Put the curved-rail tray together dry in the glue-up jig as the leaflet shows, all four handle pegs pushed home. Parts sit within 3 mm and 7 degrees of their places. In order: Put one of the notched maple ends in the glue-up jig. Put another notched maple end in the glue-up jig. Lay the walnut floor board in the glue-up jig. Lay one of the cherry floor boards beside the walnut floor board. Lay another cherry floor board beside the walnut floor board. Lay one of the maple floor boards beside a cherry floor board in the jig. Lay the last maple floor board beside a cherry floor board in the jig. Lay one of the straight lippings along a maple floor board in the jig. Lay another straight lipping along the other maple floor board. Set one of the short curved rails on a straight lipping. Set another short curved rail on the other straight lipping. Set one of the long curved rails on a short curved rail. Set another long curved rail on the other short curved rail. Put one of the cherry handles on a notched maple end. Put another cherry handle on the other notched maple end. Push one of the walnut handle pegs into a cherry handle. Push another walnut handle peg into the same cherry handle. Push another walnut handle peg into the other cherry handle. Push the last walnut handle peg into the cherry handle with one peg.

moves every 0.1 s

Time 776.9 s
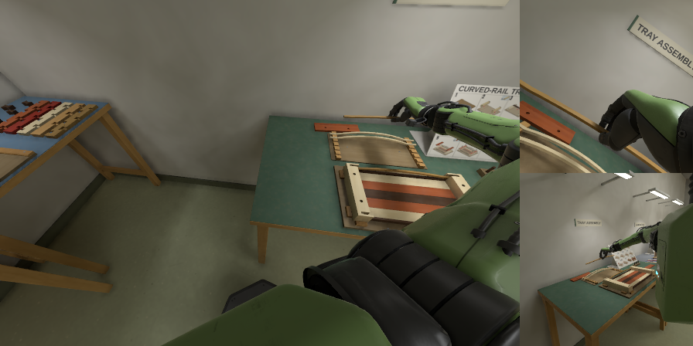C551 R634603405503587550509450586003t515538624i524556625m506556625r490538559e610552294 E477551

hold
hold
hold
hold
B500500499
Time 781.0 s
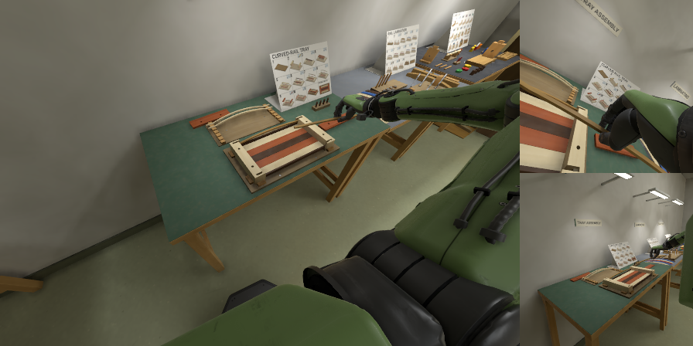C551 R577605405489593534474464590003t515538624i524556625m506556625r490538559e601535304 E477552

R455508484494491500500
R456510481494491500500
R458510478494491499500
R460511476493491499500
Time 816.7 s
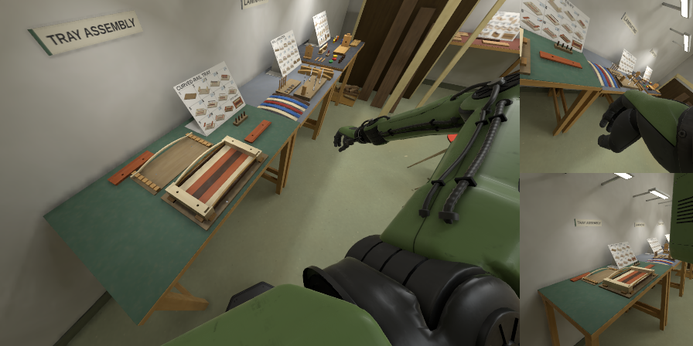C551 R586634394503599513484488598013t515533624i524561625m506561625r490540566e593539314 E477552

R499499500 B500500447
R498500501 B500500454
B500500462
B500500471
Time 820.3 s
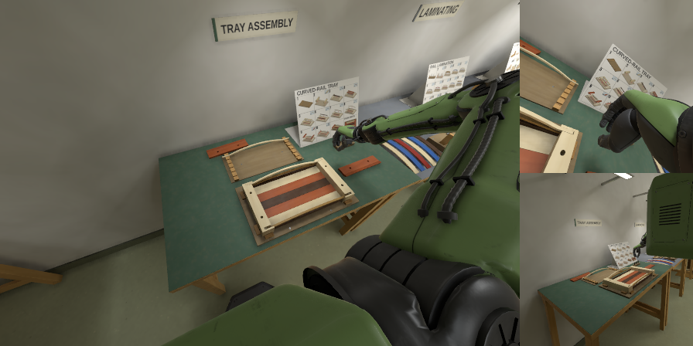C551 R585634394503599513484488598013t514533624i524561625m506561625r490540566e598538309 E477552

B500500586
B500500586
B500500585
B500500584
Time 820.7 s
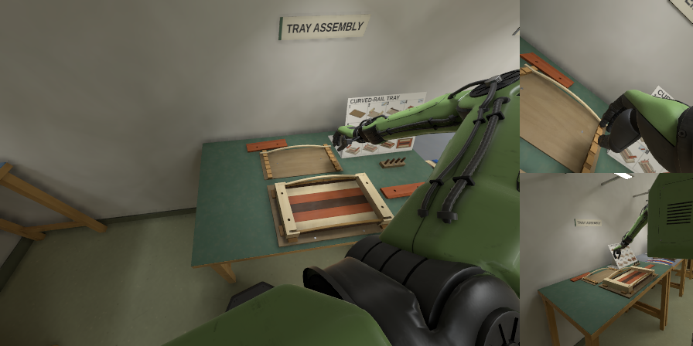C551 R585634394503599513484488598013t515533624i524561625m506561625r490540566e598538309 E477552

B500500583
B500500581
B500500577
B500500574
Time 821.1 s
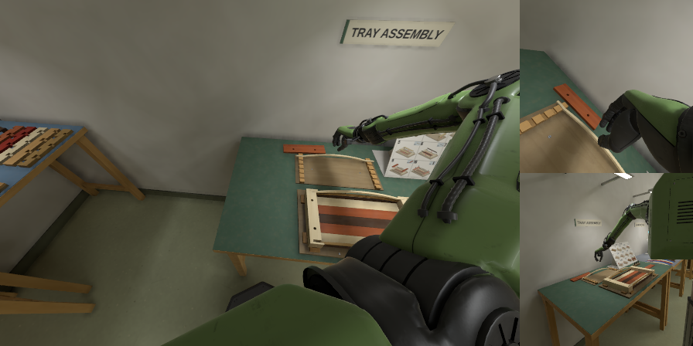C551 R585634394504599513484488598013t514533624i524561625m506561625r490540566e597538310 E477552

B500500571
B500500568
B500500563
B500500558
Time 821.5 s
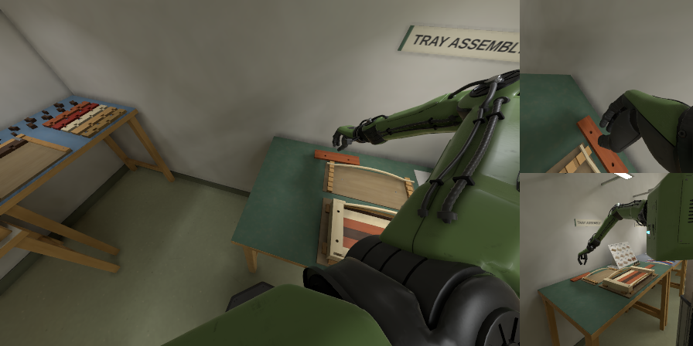C551 R585634394504599513484488598013t515533624i524561625m506561625r490540566e595538312 E477552

B500500553
B500500548
R501500499 B500500543
B500500538
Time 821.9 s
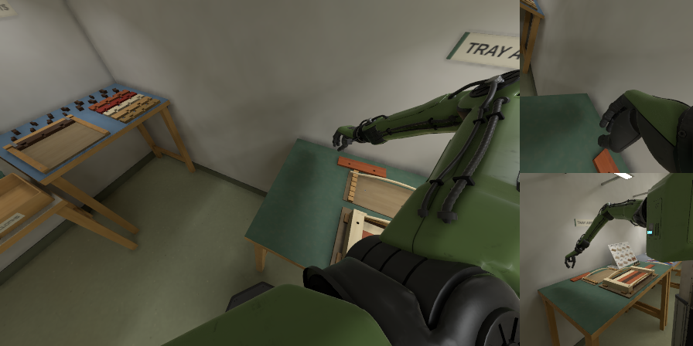C551 R585634394504599513484488598013t515533624i524561625m506561625r490540566e595538312 E477552

B500500532
B500500525
B500500519
R501499499 B500500513
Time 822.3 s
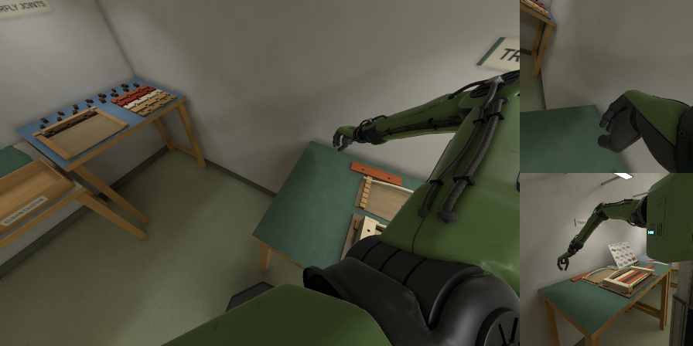C551 R586634394504599513484488598013t515533624i524561625m506561625r490540566e596538312 E477552

R502500499
hold
hold
hold
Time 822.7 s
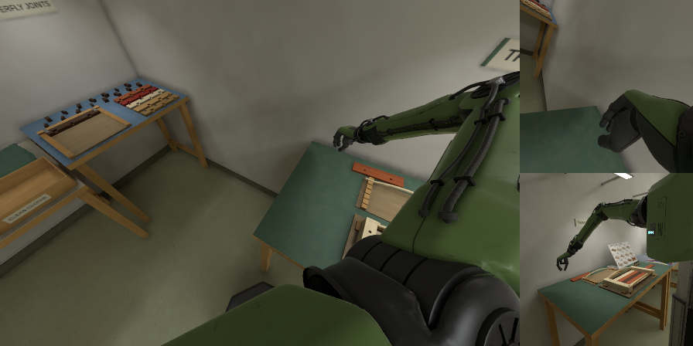C551 R586634394504599513484488598013t515533624i524561625m506561625r490540566e595538312 E477552

R499499500
hold
hold
R502501499
R511507494500503500500
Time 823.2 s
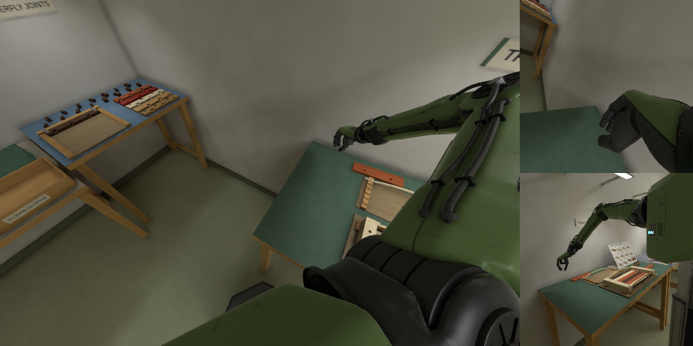C551 R587634394504599513484488598013t515533624i524561625m506561625r490540566e596538312 E477552

R522514488500506501500
R532519483499508501500
R538521480499509501500
R540521479499510500500
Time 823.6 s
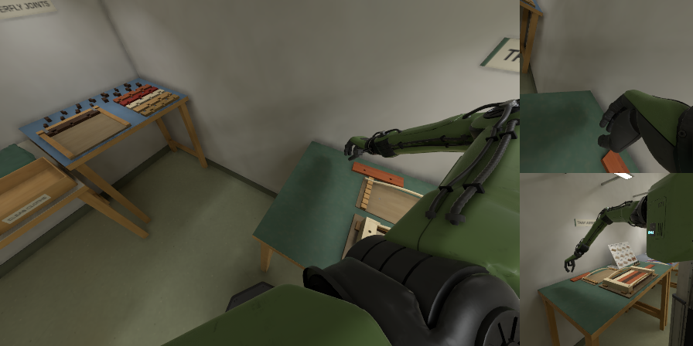C551 R601643386503599511496489599013t515533624i524561625m506561625r490540566e602545306 E477552

R540520479499510500500
R541519479499510501500
R542518478499510501500
R543515478500510500500
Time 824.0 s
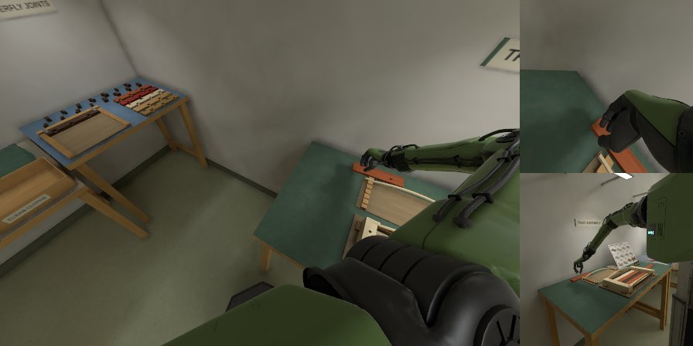C551 R619650377504599510511490599013t515533624i524561625m506561625r490540566e608552298 E477552

R542513477500511500500
R542511477499511501500
R543508477499511501500
R544506478499511501500
